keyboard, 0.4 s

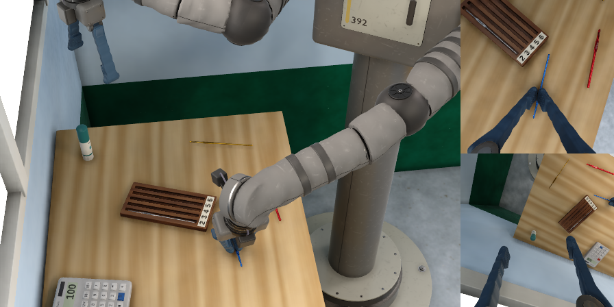R -302 961 1179, 0 100 0, 63 0 -78, 124. L -19 1227 907, -11 94 33, 95 0 31, 1. Camera 1244, -2 73 69, 100 2 0

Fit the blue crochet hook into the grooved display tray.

L> d8 w1 z2
